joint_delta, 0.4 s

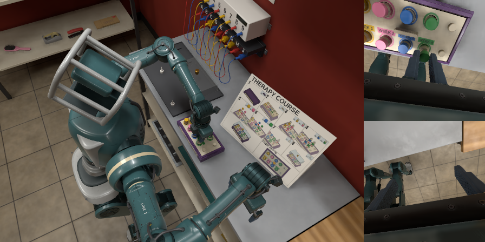R joints 18 117 -7 109 119 -92 14, 321 -452 1048, 0 0 -100, 0 -100 0, 110. L joints 105 -3 -105 90 -75 75 -90, 371 -96 886, 0 1 -100, 2 -100 -1, 19. Torso joints 319. Base. Camera 20 -622 1937, 25 50 -83, 89 -45 0

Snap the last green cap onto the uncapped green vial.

L482496485499483484504491 B500500500
